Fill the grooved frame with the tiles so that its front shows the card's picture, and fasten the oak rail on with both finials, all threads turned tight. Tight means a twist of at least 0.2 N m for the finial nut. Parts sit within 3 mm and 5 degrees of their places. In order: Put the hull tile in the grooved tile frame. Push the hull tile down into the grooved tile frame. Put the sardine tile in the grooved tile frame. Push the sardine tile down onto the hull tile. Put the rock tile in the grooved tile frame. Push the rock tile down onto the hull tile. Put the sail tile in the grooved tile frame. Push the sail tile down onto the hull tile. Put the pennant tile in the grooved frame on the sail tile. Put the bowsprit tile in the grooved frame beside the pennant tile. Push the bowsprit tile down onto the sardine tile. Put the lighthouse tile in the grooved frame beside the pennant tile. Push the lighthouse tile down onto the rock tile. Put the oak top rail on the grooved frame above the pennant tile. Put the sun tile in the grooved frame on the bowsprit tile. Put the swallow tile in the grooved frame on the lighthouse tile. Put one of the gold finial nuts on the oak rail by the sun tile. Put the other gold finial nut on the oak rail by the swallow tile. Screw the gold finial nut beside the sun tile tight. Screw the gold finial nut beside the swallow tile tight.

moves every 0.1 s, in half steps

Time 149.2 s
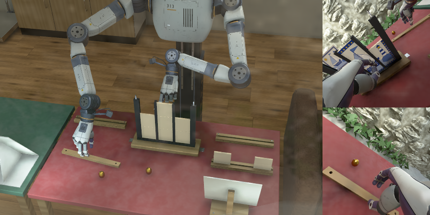C540 R407840585500600500466500406038t515520625i524573625m506574625r490540566l479539560e396745674 L496816638499600497523504597000t533422595i529390621m505460564r490462559l478463555e578775629

hold
L502496501505498498500
hold
hold
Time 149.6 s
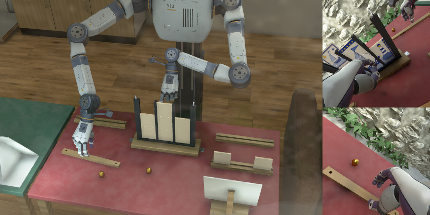C540 R406840585500600500466500406038t515520625i524573625m506574625r490540566l479539560e396745674 L496816638500600500522500598000t533422595i529390621m505460564r490462559l478463555e578774629

hold
Lt500502502i499500501m500500501
Lt499516516i498501502m500502513
Lt494543529i496503503m500490541r500500502
Lt489569528i496504502m500459557r500499503l501499502
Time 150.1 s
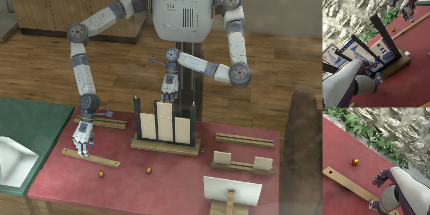C540 R406840585500600500466500406038t515520625i524573625m506574625r490540566l479539560e396745674 L496816638500600500522500598006t530447617i526391623m504460591r490462560l478463555e578774629

Lt487568515i497504502m501435547r500498506
Lt487552501m501443522l501499502
Lt492528496m500468503
Lt496513497m500489499l500500501
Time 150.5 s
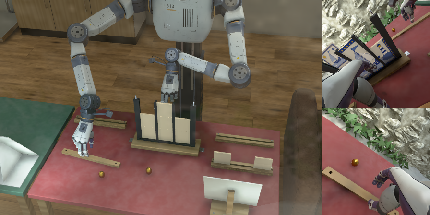C540 R406840585500600500466500406038t515520625i524573625m506574625r490540566l479539560e396745674 L496816638500600500522500598096t516509624i524394624m506396626r490461565l479462557e578774629

Lr500499501l500500501
R500508500 L509500496t499488501i500511501m500511500l500499502
R500524500 L525502491t499488501i500512501m500511500
R501538498 L552506481t499486500i500513500m500511499
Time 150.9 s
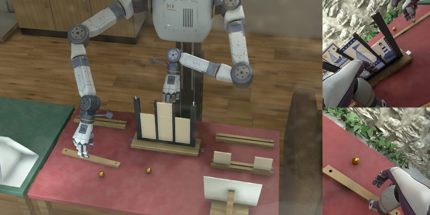C540 R406843586500600500466500406038t515520625i524573625m506574625r490540566l479539560e397746674 L499816637500600500522500598080t515500625i524406626m506404626r490460566l478461559e580774629

R503542499 L577508472t500490500i500511500m500511500e591476500
R501540498 L598510463t500488500i500512500m500512500e615466507
R500536500 L608508462t500486500i500512500m500512500e626456515
R502526501t500506500i500496500m500495500 L612510459t500488500i500511500m500512500e630454529
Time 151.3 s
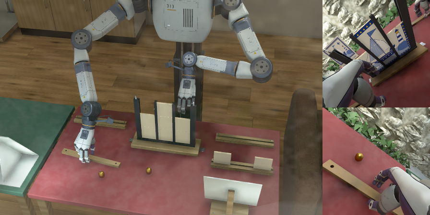C540 R407851585500600500466500406038t515520625i524573625m506574625r490540566l479539560e400751672 L519818630500600500522500598052t515486625i524420625m506418625r490460566l478461559e601768630

R499512502 L609510455t500490500i500512500m500512500e626448538
R500504500t500506500m500495500 L603512447t500491500i500512500m500512500e615444543
Rt500505500i500496500m500495500 L597510437t500491500i500513500m500512500e600442546
Rt500505500i500496500m500495500 L588512423t500490500i500506500m500507500e584442542
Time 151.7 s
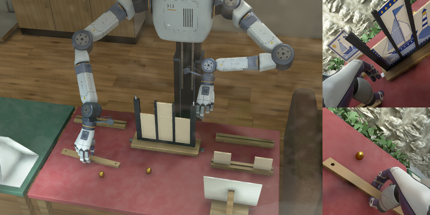C540 R407852585500600500466500406025t515527625i524568625m506567625r490540566l479539560e401752672 L539820619500600500522499598026t515475625i524435626m506433625r490460566l478461559e624757638

Rt500505500m500495500 L579512411t500496500i500505500m500505500e563450535
Rt500500499i500496500m500495500 L563512402t500496500m500504500e540460522
Rm500500499 L552512394t500498499i499503499m500502499e522470510
Ri500496500m500501499 L539512389t501492498i499505499m500504499r500500498l501500499e505480496
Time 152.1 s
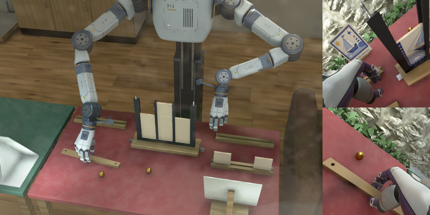C540 R407852585500600500466500406022t515527624i524564625m506564625r490540566l479539560e401752672 L551822600500600501522499598017t515470624i524438625m506437625r490460566l478461559e634749643

Rt500502500i499500500m500499500 L528512388t500498500i499500500m500501500r500500501l501500500e492490486
Rt501508499i499499500m500495500l500501499 L521510388i500499501r500500501e480494478
Rt501513497i499496498m500493498r500500497l501500497 L517510391r500500501l500500501e474494472
Rt501516496i499493498m500492497 L515508408t500501500
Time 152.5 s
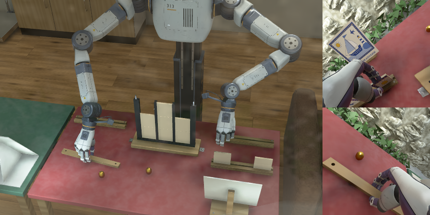C540 R407852585500600500466500406020t515529624i524564625m506563625r490540564l479539558e401752672 L555825578500600501522499598015t515468624i523438626m506438625r490460566l479461559e631747639

Rt501514496r500500497l501501497 L511506435
Rt501515496r500500497l501500497 L508502461
Rm499492497
Rr500500497l500500498 L500500496
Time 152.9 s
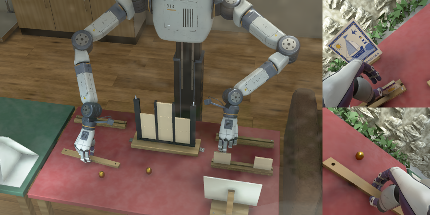C540 R407852585500600500466500406019t515529624i523563625m506563625r491540561l479539554e401752672 L556825571500600501522499598015t515468624i523438626m506438625r490460566l479461560e628747636

hold
Rt501514496r500500497l500500498
L499502502
Rr499501498l500501498 L499516502
L499530502
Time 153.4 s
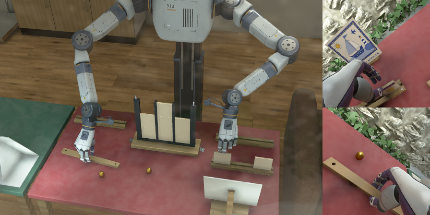C540 R407852585500600500466500406019t515529624i523563625m506563625r490540558l479540552e401752672 L556827571500600500522500598015t515468624i523438626m506438625r490460566l479461560e627748636

L498542499
Rr500501499l500501499 L498542499t500496500i500507499m500505500
L500540500
L500530500t500496500m500505500
